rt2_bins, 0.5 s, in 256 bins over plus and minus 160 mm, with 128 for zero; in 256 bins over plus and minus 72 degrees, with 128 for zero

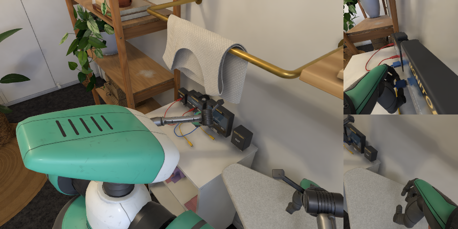R 431 -342 203, 0 15 -99, 100 0 0, 15, tips 17 25 106, 17 68 108, 7 43 74, -10 40 66, -21 39 59. L 706 154 34, 46 -13 -88, -18 -98 5, 5, tips 16 -34 105, 18 -63 108, 7 -45 63, -10 -44 55, -22 -42 51. Base. Camera -75 -315 868, 56 51 -65, 66 -75 -2

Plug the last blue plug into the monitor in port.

0 128 128 128 128 128 128 215 128 128 128 128 128 128 128 128 128 128 128 128 128 128 128 133 127 129 128 128 128 255 128 128 128 128 128 128 128 128 128 128 128 128 128 128 128 128 128 128
